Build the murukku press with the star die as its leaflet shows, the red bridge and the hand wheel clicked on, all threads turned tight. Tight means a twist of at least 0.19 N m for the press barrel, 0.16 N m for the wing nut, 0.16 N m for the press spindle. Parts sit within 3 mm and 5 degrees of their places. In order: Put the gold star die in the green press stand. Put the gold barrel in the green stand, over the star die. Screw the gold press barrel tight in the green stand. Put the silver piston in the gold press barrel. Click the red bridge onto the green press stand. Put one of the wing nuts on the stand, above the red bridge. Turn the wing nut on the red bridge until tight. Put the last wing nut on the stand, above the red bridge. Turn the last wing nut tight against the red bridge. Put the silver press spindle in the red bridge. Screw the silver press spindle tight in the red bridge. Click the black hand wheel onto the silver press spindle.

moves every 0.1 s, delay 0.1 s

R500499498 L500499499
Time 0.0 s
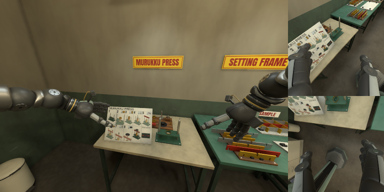C519 R579566336471591530596529507126t500425645i523574647m500574647r477574647e613503236 L451566362569558543544513411126t500576645i523426647m500426647r477426647e386499256 E522519

R506499492e506504497 Lt500496500i500504500m500504500r500504500
R515499482e514509488 Lt500493500i500508500m500508500r500508500
R523500473e520514480 Lt500490500i500510500m500510500r500510500
R529499466e522515474 Lt500494502i500502501m500502501r500502501
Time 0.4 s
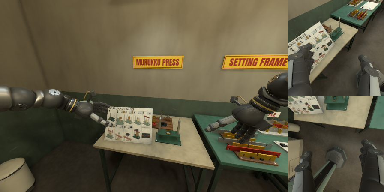C519 R583566331471591530596529507126t500425645i523574647m500574647r477574647e616505233 L451566362570558543544513411120t500570645i523432647m500432647r477432647e387499256 E522519

R531499463e522517472 Lt500477504i500510503m500510503r500510503
R531499463e519516472 Lt500501499i500502499m500502499r500502499
R527500468 Lt500502498
R522499474 Lt500502499i500498499m500498499r500498499
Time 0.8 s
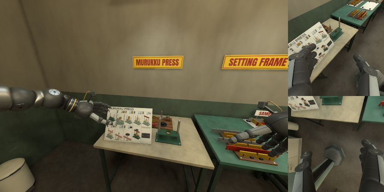C519 R596566316470591530596529507126t500425645i523574647m500574647r477574647e625513221 L451565362569558543544513411103t500560647i523439648m500439648r477439648e386499256 E522519

R513500483 Lt500475501i500512502m500512502r500512502
R505499492 Lt500501499i500499500m500499500r500499500
Li500497499m500497499r500497499
hold
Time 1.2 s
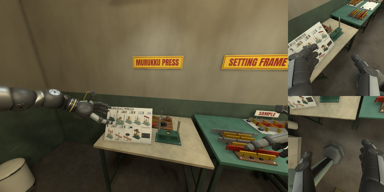C519 R601566311471591530596529507126t500425645i523574647m500574647r477574647e627515214 L451565363569558543544513411095t500554647i523442648m500442648r477442648e386499257 E522519

hold
L500499498
hold
R500499497 L500498497
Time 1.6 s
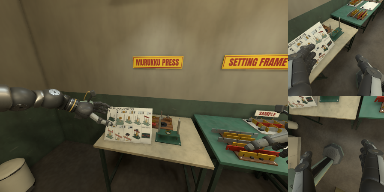C519 R601566311471591530596529507126t500425645i523574647m500574647r477574647e627515214 L451566362569558543544513411108t500564645i523437647m500437647r477437647e386499256 E522519

L500498497
hold
R500499499
hold
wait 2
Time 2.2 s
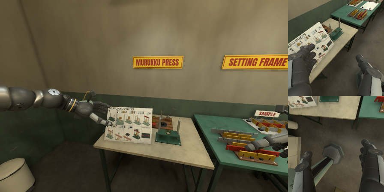C519 R601566310471591530596529507126t500425645i523574647m500574647r477574647e627515214 L451565362569558543544513411109t500564645i523437647m500437647r477437647e386499256 E522519

L498499500500499499500
L496499501500498498500
L494498502499498496500e491509501
L492498504499497495500e486514501
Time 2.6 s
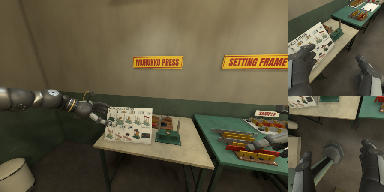C519 R601566310471591530596529507126t500425645i523574647m500574647r477574647e627515214 L450565363570556544546512412109t500564645i523437647m500437647r477437647e386500256 E522519

L490499506498496494500e485516501
L489500507498495492500e484518502
L488502508497495491500e482521503
L488503508496495490500e481525504
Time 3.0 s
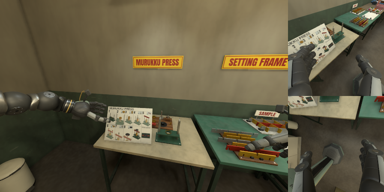C519 R601566310471591530596529507126t500425645i523574647m500574647r477574647e627515214 L446565366573550547552504415109t500564645i523437647m500437647r477437647e379507256 E522519

L489505509495494489500e480529506
L491506511495494488500e480532508
L493508512494495488500e481534511
L496511513493496487500e482538514
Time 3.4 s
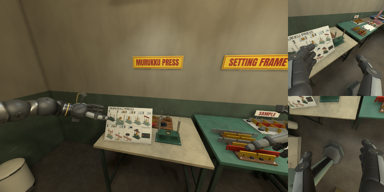C519 R601566310471591530596529507126t500425645i523574647m500574647r477574647e627515214 L442567371577541549558488420109t500564645i523437647m500437647r477437647e371519258 E522519

L502513514492497486500e484539517
L507515515491497486500e486541521
L513516515490498487500e490541525
L520516514489500487500e494540528
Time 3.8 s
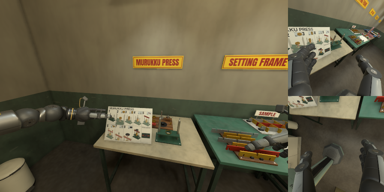C519 R601566310471591530596529507126t500425645i523574647m500574647r477574647e627515214 L443574377582532548557466425109t500564645i523437647m500437647r477437647e364536265 E522519

L527516514489502488500e498541532
L535515514489504489500e502539536
L542514513488505490500e508535541
L549512512487506491500e513530544
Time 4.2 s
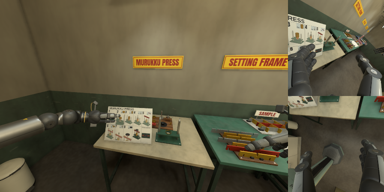C519 R601566310471591530596529507126t500425645i523574647m500574647r477574647e628515214 L457581384589524539546444431109t500564645i523437647m500437647r477437647e363553279 E522519

L554509509488507493500
Re500500500 L560506505489508496500e524521547
L563503501489509498500e527513547
L566498498490510500500e533506547
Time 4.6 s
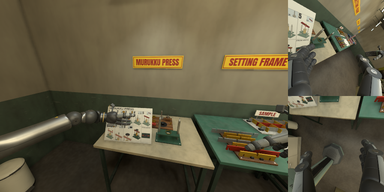C519 R601566310471591530596529507126t500425645i523574647m500574647r477574647e627515214 L481585387594522524533428438109t500564645i523437647m500437647r477437647e371565298 E522519

L567498494490510502500e537501545
L568496491491510505500e541492545
L566494487493510507500e543487542
L561494485494509509500e544481536
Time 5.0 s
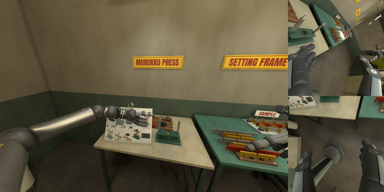C519 R601566310471591530596529507126t500425645i523574647m500574647r477574647e627515213 L510584384596529506527421445109t500564645i523437647m500437647r477437647e386565317 E522519

L556495483495507511500e546475530
L550496483496506514500e546470526
L543498484497504516500e546466520
L536500486498502517500e546466515
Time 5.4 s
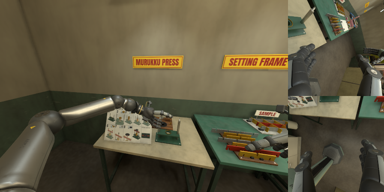C519 R601566310471591530596529507126t500425645i523574647m500574647r477574647e627515213 L533583377589546493536423447109t500564645i523437647m500437647r477437647e405554330 E522519

L528500488499500518500e544463509
L521500492501498519500e542462504
L513499496502496519500e540462499
L506499499503494519500e538465496
